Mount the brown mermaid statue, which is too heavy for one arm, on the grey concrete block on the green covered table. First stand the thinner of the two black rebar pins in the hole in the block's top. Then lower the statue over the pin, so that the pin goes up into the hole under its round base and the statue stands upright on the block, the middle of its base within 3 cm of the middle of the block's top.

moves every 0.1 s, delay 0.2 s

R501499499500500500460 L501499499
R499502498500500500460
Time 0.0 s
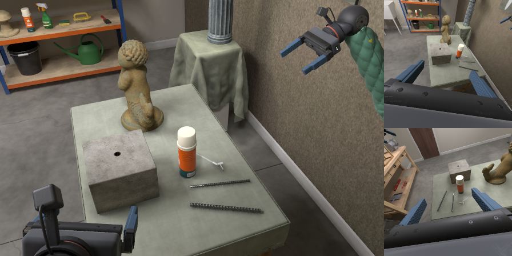C538 R576615479418548470466501594110e695688473 L461601333496545589599511499110e500656194

R497507497500501499460
R493518495501501498460
R489529493501502498477
R485540490501503497500
R481549488502504496500
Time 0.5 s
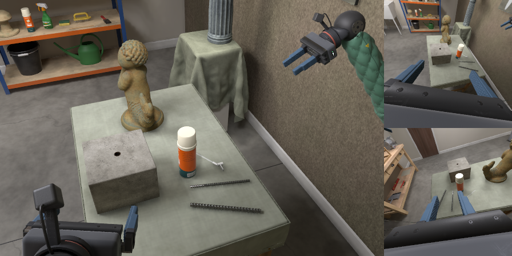C538 R573623478418550472468501595043e696691470 L461601334496545589599511499110e500656194

R479553488502504495500
R478557488502504495500
R479556488502504495500e500516483
R479555488501504495500e498516483
R480555488501504495500e497515485
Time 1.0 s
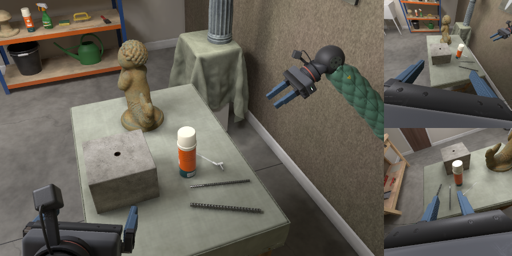C538 R561653472421558479475500597043e699700459 L461601333496545589599510499110e500656194

R480557487502504495500e496515484
R480556486502504495500e494516484
R480556486501504495500e492516484
R480557486501504495500e490517483
R481555487501504495500e488517482
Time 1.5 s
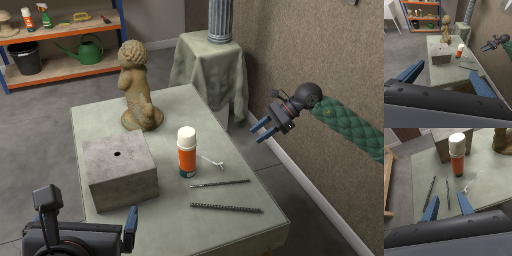C538 R549684465426566486482500598043e698708450 L461601333496545589599510499110e500656194

R483549488501503496500e487515484
R486542489501503496500e488514486
R490531492e489511490
R494520495500502498500e491507493
R497510498e493504497
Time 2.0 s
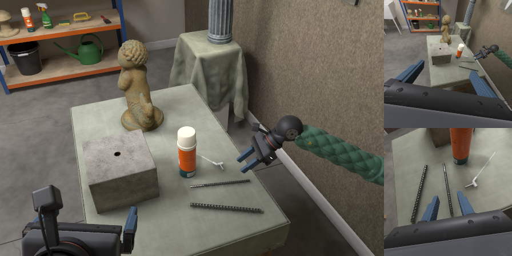C538 R540711458431572491487500599043e694716441 L460601333496545589599510499110e500656194

Re494502499
R501500500
hold
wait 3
R502497500
hold
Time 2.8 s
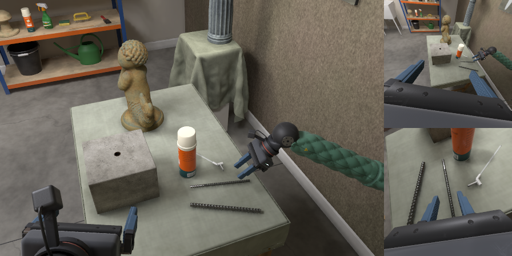C538 R539713458431572492488500599043e693717440 L461601333496545589599510499110e500656194

hold
R501500500
R499503500
R497507500
R494513499
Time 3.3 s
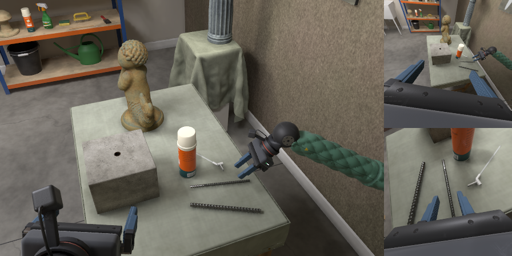C538 R539713458431572492488500599043e693717440 L461601333496545589599510499110e500656194

R491517499
R490519499
R492518499
R495514500
R498509500
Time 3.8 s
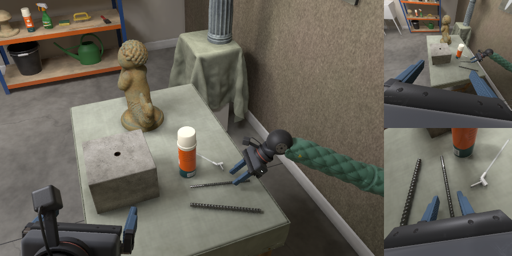C538 R534723458431572492488500599043e690719437 L460601333496545589599510499110e500656194

R499505500
R500503500
hold
hold
R501500500500500500460
R501500500500500500460
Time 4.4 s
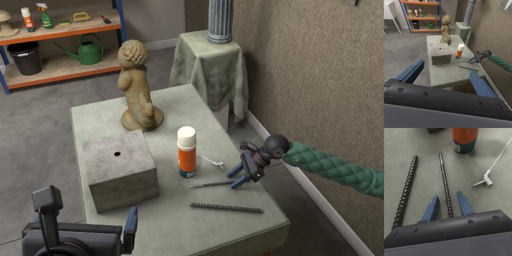C538 R534725458431572492488500599043e690720436 L460601333496545589599510499110e500656194

R501500500500500500460
R500500500500500500464
hold
hold
hold
hold
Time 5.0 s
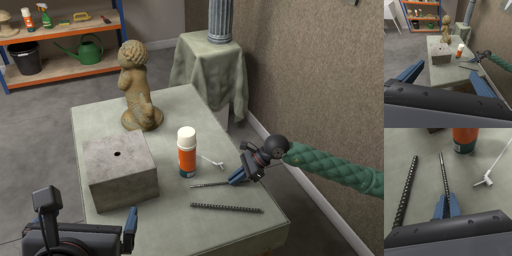C538 R533725457431572492488500599009e690720436 L461601333496545589599510499110e500656194

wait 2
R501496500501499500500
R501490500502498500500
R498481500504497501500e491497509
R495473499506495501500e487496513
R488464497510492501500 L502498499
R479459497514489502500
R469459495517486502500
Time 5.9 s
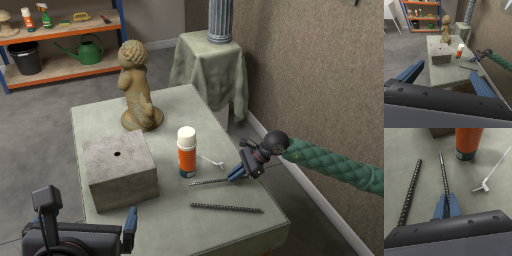C538 R530714457431572494480490597009e686717443 L461601333496545589599510499110e500656194

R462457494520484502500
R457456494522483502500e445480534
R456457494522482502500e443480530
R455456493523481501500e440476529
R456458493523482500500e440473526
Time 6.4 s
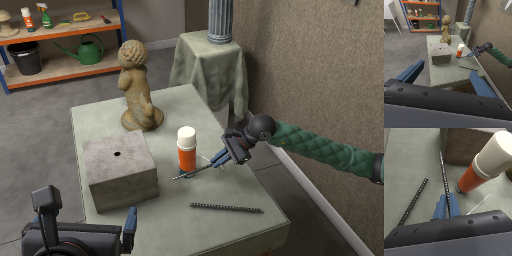C538 R509692454430572500454455576000e661706462 L460601333496545589599510499110e500656194

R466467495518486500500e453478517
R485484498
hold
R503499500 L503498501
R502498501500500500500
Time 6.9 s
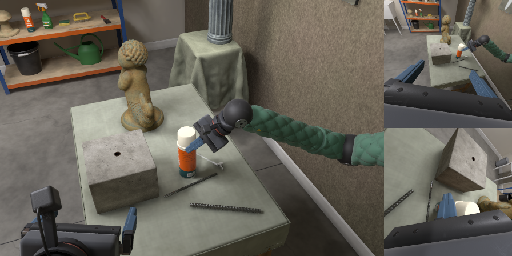C538 R495680452430572505441439553000e644698470 L460601333496545589599510499110e500656194

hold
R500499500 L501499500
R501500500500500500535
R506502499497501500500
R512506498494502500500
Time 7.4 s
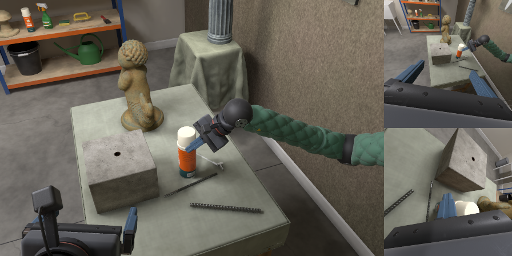C538 R495680452430572505441439553000e644697470 L460601333496545589599510499110e500656194

R521514498489503500500
R528521498484504500500
R533529501479505499500
R534535506476506497500e538517481
R528538515475506495500e530515482
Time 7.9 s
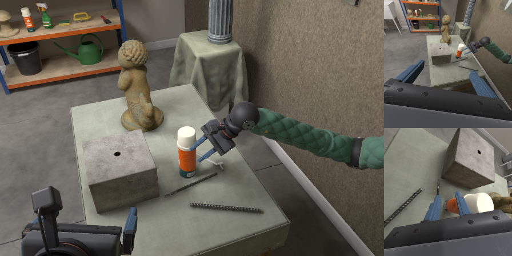C538 R504687451431572494444451567035e658703466 L461601333496545589599510499110e500656194

R520540523476506494500e519511486
R513536527479505494500
R508530525484504494500
R505521519489503495500
R504513512493502497500
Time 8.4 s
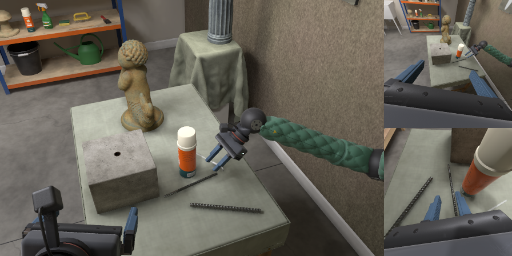C538 R516709462436571469449493586035e670707460 L461601333496545589599510499110e500656194

R502505506497501498500
R501501502
R501499500500500500500
hold
hold
